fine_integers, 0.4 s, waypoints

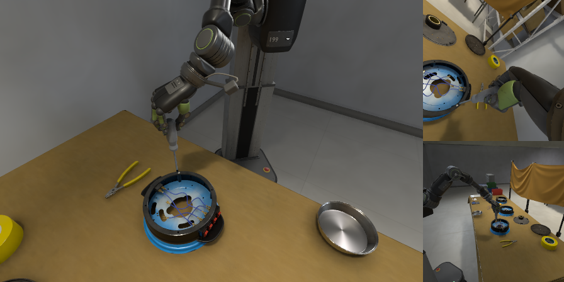R 485 -451 263, -12 -8 -99, 27 -96 5, 18, tips 19 32 113, 25 65 113, 9 66 114, -12 41 61, -26 46 51. Camera 909 -435 579, -73 16 -66, 20 98 2
48474,-45128,26256,30419,4211,-1966,1768,1907,3161,11286,2485,6527,11316,882,6572,11418,-1198,4079,6104,-2599,4594,5056

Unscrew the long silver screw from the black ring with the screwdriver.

48285,-44808,26153,30498,-6678,-2313,268,2291,7005,9203,2266,4598,10730,559,4650,10644,-1206,4125,6080,-2588,4598,5047
